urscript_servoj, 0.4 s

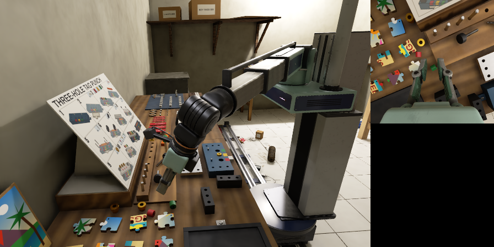R joints -49 86 185 202 -24 -79 74, 691 604 77, 40 -16 -90, -37 -93 0, 24. Torso joints 687. Base. Camera 648 1079 443, -3 -93 -37, -100 5 -3
servoj([-0.8604, 1.5077, 0.185, 0.202, -0.4267, -1.3783, 1.2980])
rq_move(193)
set_torso([0.687])
set_base([0.000, 0.000, 0.0000])

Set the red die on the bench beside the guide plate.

servoj([-0.8773, 1.4652, 0.209, 0.226, -0.5137, -1.3433, 1.3815])
set_base([0.000, 0.000, 0.0001])
